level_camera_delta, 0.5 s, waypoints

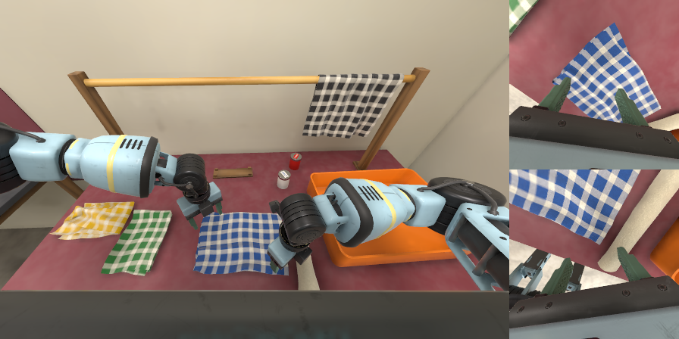R 86 497 161, 0 100 0, 78 1 63, 76. L -153 499 280, 0 100 -1, 79 1 61, 76. Base. Head 0 45. Camera 1429, 0 70 71, 100 0 0

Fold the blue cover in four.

R380577509500568500500 L596578567501568499500 B500500500
